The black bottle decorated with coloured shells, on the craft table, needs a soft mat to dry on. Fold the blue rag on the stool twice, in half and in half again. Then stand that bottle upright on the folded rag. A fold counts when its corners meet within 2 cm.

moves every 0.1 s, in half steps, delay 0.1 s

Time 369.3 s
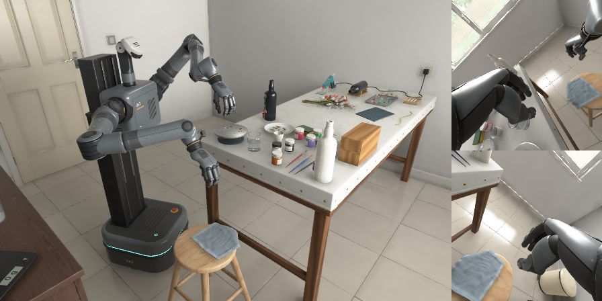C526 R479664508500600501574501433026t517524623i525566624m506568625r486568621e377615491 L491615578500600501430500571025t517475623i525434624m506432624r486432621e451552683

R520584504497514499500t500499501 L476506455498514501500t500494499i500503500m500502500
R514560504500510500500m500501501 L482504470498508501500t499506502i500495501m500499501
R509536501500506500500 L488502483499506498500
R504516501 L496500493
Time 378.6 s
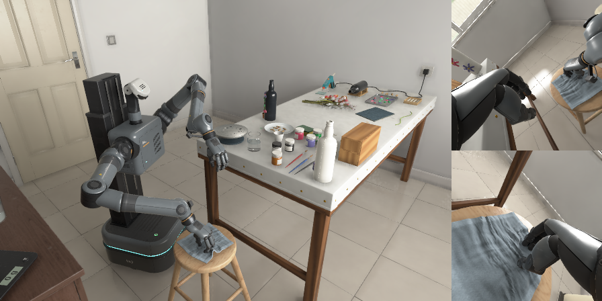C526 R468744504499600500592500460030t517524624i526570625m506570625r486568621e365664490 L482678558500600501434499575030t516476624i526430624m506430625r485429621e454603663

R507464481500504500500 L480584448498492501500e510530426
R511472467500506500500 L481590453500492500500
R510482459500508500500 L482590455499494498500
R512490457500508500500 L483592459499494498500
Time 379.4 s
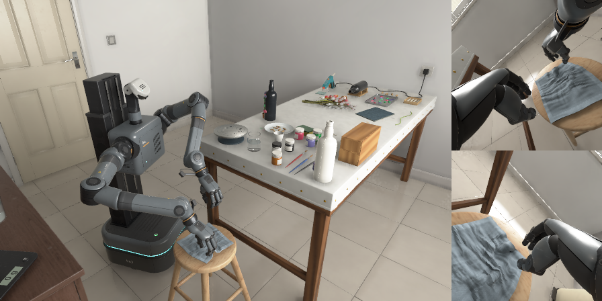C526 R472736491499600500588501453031t517523623i526571625m506571625r485571621e366662490 L474716538499600500426499568030t516476624i526429624m506429625r485429621e458622634

R504498480500504500500 L492576480e504560467
R502498487 L493556485e501544477
R502498493 L495534491
L499514496
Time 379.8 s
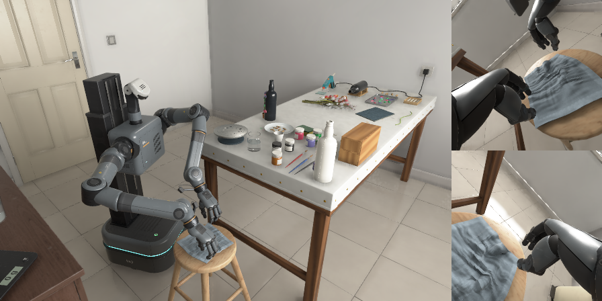C526 R473735486499600500587501451031t517523623i526571625m506571625r485571621e367662490 L472733533499600500426499567030t516476624i526429624m506429625r485429621e459634626

hold
R500500500
hold
L501500502
R500506500 L501506502
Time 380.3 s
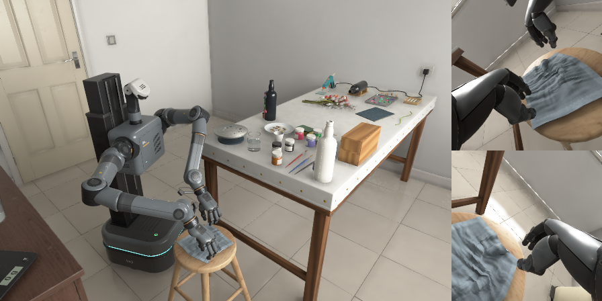C526 R473735486499600500587501451031t517523623i526571625m506571625r485571621e367662490 L472735533499600500426500567030t516476624i526429624m506429625r485429621e459636625

R501516502 L501516502
R499528503 L500528500
R499536504499498498500 L502536499
R499538504 L503540501499500498500
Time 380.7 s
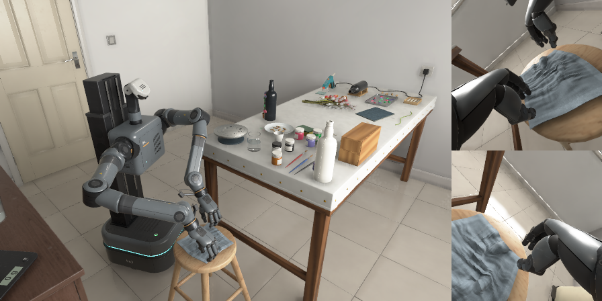C526 R473739486499600500587501451031t517523623i526571625m506571625r485571621e367664490 L472738533499600500426500567030t516476624i526429624m506429625r485429621e459638625

R499538504 L501540502
R499530504 L501532502
R499520503 L500520500
R498510501 L500510500
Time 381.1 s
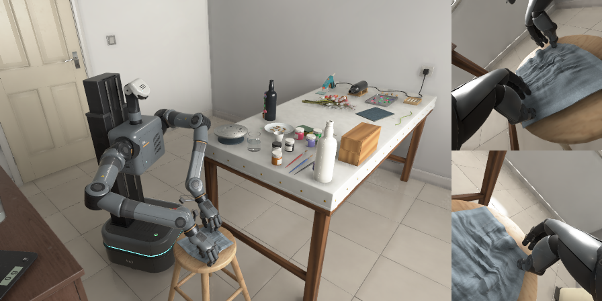C526 R473747487500600500587500452031t517523623i526571625m506571625r485571621e368667491 L472747533500600500426500567030t516476624i526430624m506429625r485429621e460645624

R500506500 L500506500
R500506500
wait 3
Lt501501500
Li500499501m500499501
Rt500499501
hold
L498504501
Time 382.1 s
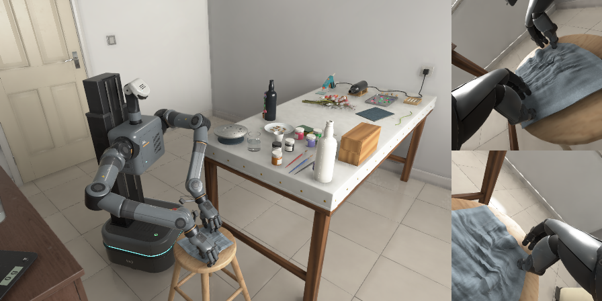C526 R473747487500600500587500451031t517523624i526571625m506571625r485571621e369668491 L472747533501600499426501567030t517477623i526430625m506430625r485429621e460646624

R500504500500498500500 L496504501501496502500
L490504501501492502500
R500504500500496500500 L482504502503488501500i500499500m500499500
R502504499500494500500 L474504504503482501500
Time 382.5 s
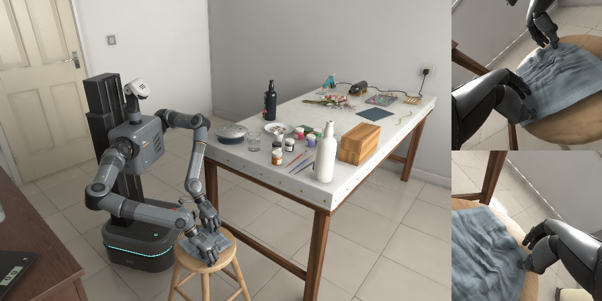C526 R473747487500600500588500453031t517523624i526571625m506571625r485571621e369668491 L471747533500600499424500564031t517477623i526429625m506429625r485429621e460646624

R503504497500492500500t500499500 L470504503501478502500
R503504497500490500500 L465504502501478502500
R503504497500490500500t499501499 L465504501502478499500t500500501
R503504497500488500500 L466504500502476499500i500500499
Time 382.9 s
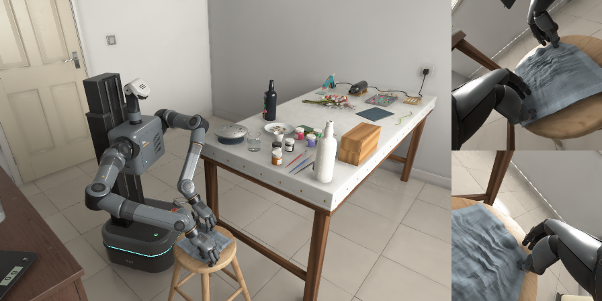C526 R474747487500600500591500458033t517522624i526571625m506571625r485571621e369668491 L465747533500600500415500552032t517477623i526429625m506429625r485429621e458646621

R506502498500488500500 L464504499501476502500
R505502496499490498500 L465504496501476502500
R503502497499492498500t500501500 L467504496500478500500t500501500i500501500m500501500
R502504499500494500500 L469504495502480499500
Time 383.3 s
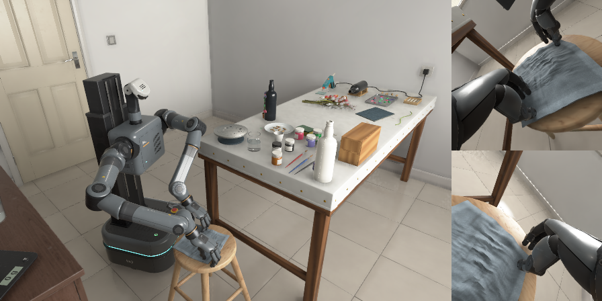C526 R475747487500600500594500465032t516522623i526571625m506571625r485571621e369669491 L458747533500600500407500536031t517476624i526429624m506429625r485429621e455648617

R502504499500496500500t500502500 L476504497503484501500
L485504498501490502500
R499504498500498500500 L492504500t500501499
hold
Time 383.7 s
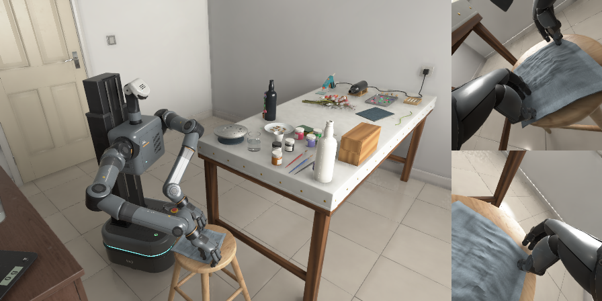C526 R475747487500600500595500468031t516523623i526571625m506571625r485571621e369669491 L454747532500600500404500527030t517477624i526429624m506429625r485429621e452650614

hold
Rt501501500
L500500500500500500500t500501500
L500492500
R500502500 L500480500t500499500i500501500m500501500r500505500e512502511
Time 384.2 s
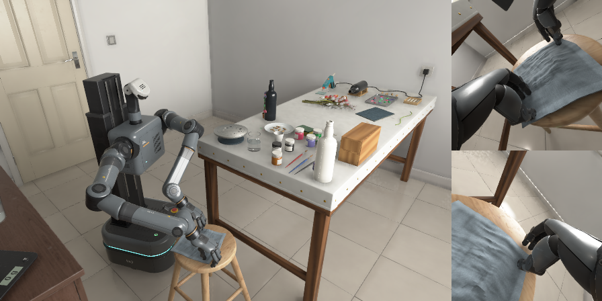C526 R475747486500600500595500468031t517523623i526571625m506571625r485571621e369669491 L454747532500600500404500527031t517477623i526429624m506429625r485429621e452650614

L507462496501506502500t500494499i500503499m500502499e522496523
L522450491501512502500t500500501i500500501m500499500r500499500e519482521
L541460483502520499500i500499500m500499500r500497500e517484520
L556478476502528499500t500503501e517494520
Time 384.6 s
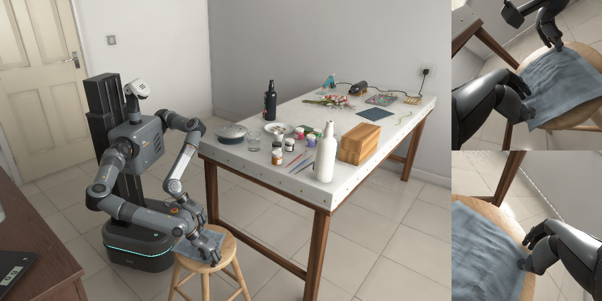C526 R475747486500600500595500468031t517523623i526571625m506571625r485571621e369669491 L456740531499600500405499531026t517474623i526431624m506431624r486433621e455648617

L563492474500532500500i500499500e517502520
L565496473498534501500e514502517
L565498473498534501500
L563498474500532500500
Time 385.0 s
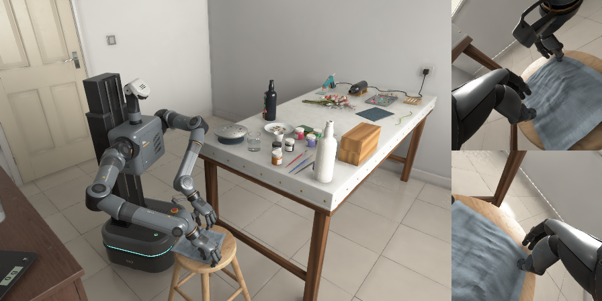C526 R475747486500600500595500468031t517523623i526571625m506571625r485571621e369669491 L469736526500600501414499552031t517477624i526429625m506429624r485430621e458648620

L561500475500532500500
L557498476497530499500
L545500482497524499500e499512498
L527498487499516498500
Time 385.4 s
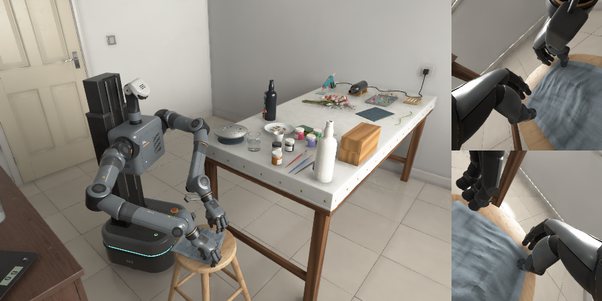C526 R475747486500600500595500468031t517523623i526571625m506571625r485571621e369669491 L482736520500600501429499570031t517477624i526429625m506429624r485430621e459652622

L513500494
Rt500501501
hold
hold
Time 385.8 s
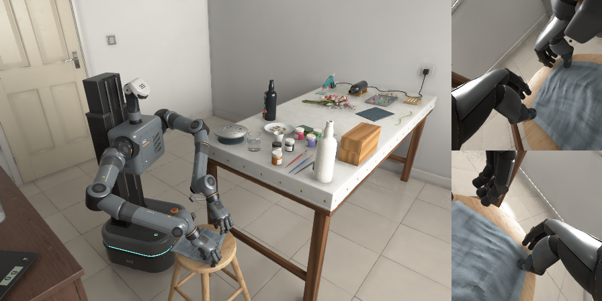C526 R475747486500600500595500468031t517523623i526571625m506571625r485571621e369669491 L486736519501600501434500575031t517477624i526429625m506429624r485430621e458653621

R500504500
L500508500501500502500
Rt500500499 L502516499
L502528499
L502536499
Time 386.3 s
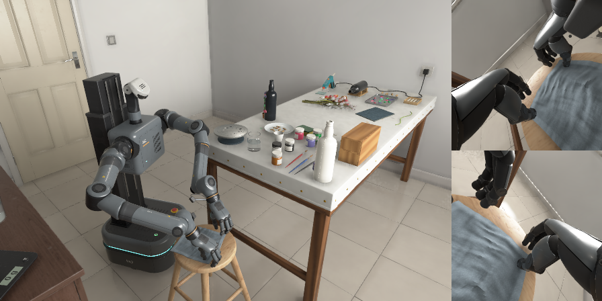C526 R475747486500600500595500468031t517523624i526571625m506571625r485571621e369669491 L486737519500600501434499575031t517477624i526429625m506429624r485430621e458654621

L500542500498500501500
Rt501500500 L502540499
L500532500
L500522500
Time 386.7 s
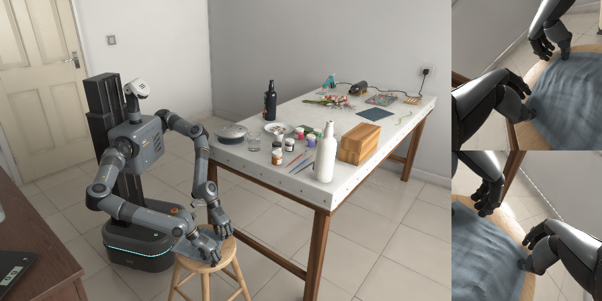C526 R475747486500600500595500468031t517523623i526571625m506571625r485571621e369669491 L486746519500600500434500575031t517477624i526429625m506429624r485430621e457660620

L501516502
L501514502t500499500
R502504499 L501510502
hold
hold
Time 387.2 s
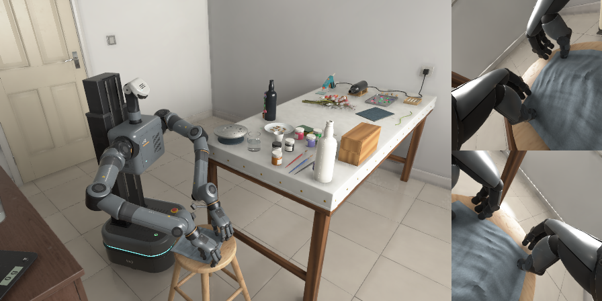C526 R475747486500600500595500468031t517523623i526571625m506571625r485571621e369669491 L486747519499600500434500575031t517478624i526430625m506429624r485430621e457662619

Rt500502500i500497500m500497500r500497500 L500508500t500496500i500502500m500503500r500503500
Rt500504500i500495500m500495500r500495500 Lt500494500i500505500m500505500r500505500
Rr500495500 Lr500505500
Rt500505500i500495500m500495500r500495500 L499508503t500494500i500505500m500505500r500506500
Rt500504500i500495500m500495500r500495500 Lt501494500i500505500m500505500r500506500
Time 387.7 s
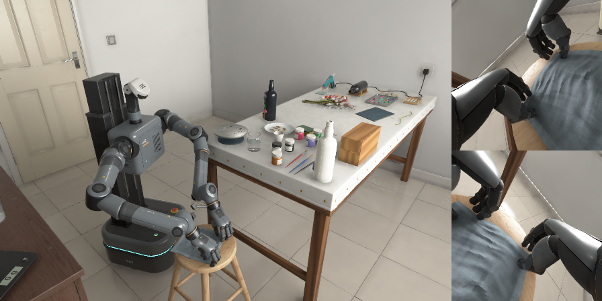C526 R475747487500600500595500468024t517525623i525566625m506566625r486566621e369669491 L486747519500600500434500575024t516475624i525433625m506434624r486434621e457662619

Rt500504500i500495500m500495500r500495500 Lt501494500i500505500m500505500r500506500
Rt500504500i500495500m500495500r500494500 Lt501494500i499505500m500505500r501506500
Rt500505500i500495500m500495500r500494500 Lt500493499i499506500m500505500r501506500
R502506499t500505500i500495500m500495500r501494500 L502506499t500493499i499506500m500505500r501506500
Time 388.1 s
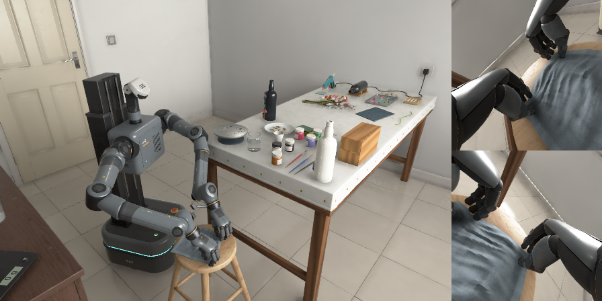C526 R475747487500600500595500468015t517529624i525561625m506560625r486560621e369669491 L486747519500600500434500575015t517470624i525438625m506440625r486441621e457662620

Rt500505500i499495500m500495500r501494500 Lt500493499i499506500m500505500r501506500
R499508498t500506500i499495500m500495500r501494500 L500508500t500495500i499506500m500505500r501506500
Rt500506500i499494500m500495500r501494500 Lt500495500i499507500m500505500r501506499
Rt501507500i499494500m500495500r501494500 Lt500495500i499507499m500506500r500505499
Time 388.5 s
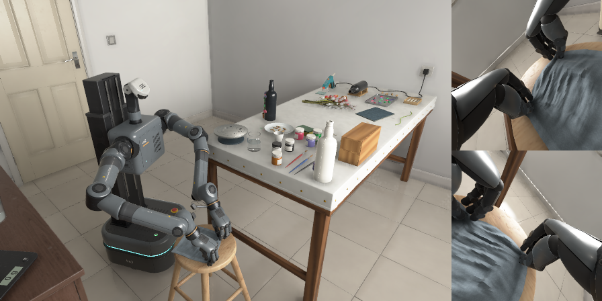C526 R475747487500600500595500468007t516532624i524556625m506555625r487554621e369669491 L486747519500600500434500575004t516464624i524443625m506445625r487448622e457662619

Rt500507500i499494499m500494500 Lt500494499i499508498m500506499
Rt501509497i500495498m500498499 Lt501494499m500506499
Rt503524491i499487494m500493496 L501510502t502484495i499511496m500506497
Rt505537483i498479490m500489494 Lt504471488i498519492m500509495
